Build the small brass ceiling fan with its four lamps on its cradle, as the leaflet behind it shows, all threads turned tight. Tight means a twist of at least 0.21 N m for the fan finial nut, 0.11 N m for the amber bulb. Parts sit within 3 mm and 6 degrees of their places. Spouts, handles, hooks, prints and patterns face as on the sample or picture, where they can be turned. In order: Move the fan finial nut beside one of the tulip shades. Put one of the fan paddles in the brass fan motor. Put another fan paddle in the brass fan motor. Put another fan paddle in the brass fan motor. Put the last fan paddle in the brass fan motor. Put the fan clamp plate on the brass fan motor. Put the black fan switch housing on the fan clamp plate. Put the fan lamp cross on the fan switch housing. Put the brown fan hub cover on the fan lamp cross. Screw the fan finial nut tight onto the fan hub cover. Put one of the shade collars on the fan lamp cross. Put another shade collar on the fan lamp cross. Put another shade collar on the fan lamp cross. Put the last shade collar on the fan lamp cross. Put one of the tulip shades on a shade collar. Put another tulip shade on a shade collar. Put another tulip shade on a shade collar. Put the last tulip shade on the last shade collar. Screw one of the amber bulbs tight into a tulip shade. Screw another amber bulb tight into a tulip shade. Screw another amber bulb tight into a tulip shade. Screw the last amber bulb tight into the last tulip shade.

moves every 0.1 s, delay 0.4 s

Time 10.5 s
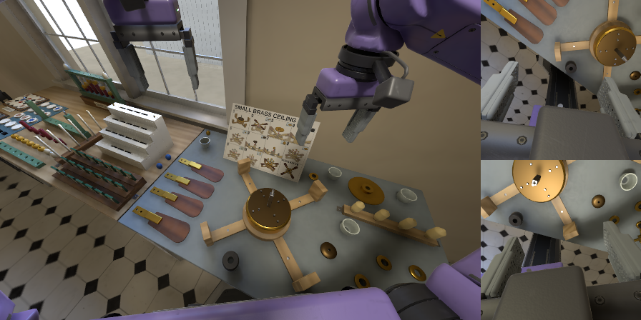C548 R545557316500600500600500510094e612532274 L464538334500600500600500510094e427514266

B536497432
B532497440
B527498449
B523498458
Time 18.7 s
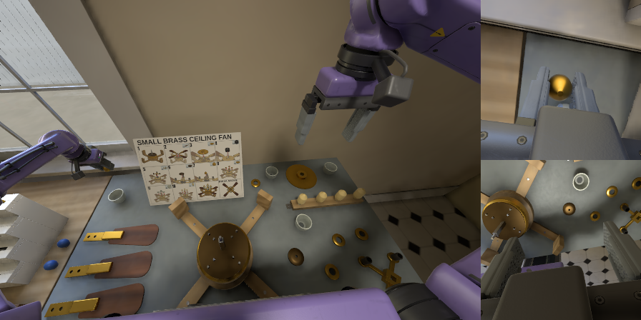C548 R545557316500600500600500510094e612532274 L354642361496595531599500512028e378568266

L506522497
L502512498
hold
hold
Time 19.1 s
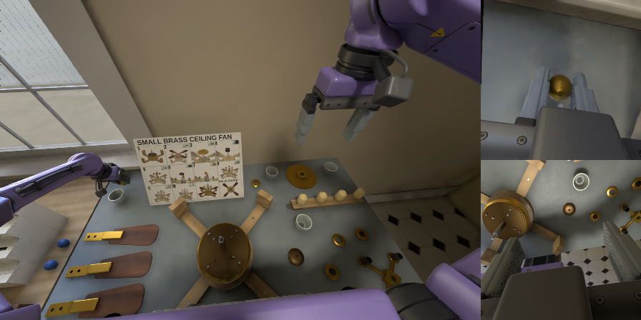C548 R545557316500600500600500510094e612532274 L365662356496595531599500512028e377572264

hold
L500500500500500500522
hold
hold
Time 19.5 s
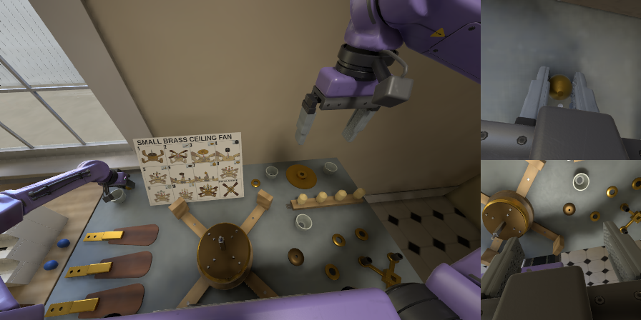C548 R545557316500600500600500510094e612532274 L366668355497595531599500511028e377574265

hold
hold
hold
L500498500
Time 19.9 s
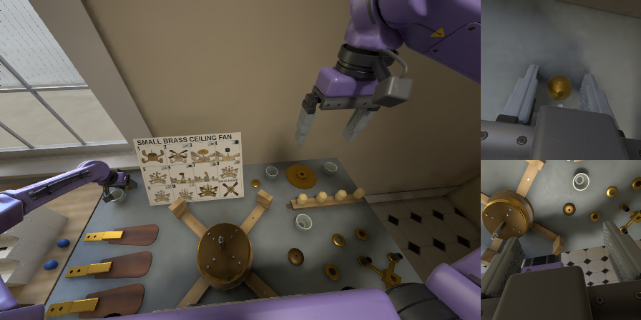C548 R545557316500600500600500510094e612532274 L366668355497595531599500511050e377574266

L500493500
L500485500
L500474499500502500500
L500464497499506500500
L498461493497516500500
L498464488494528501503e493497485
L496470484492539502500
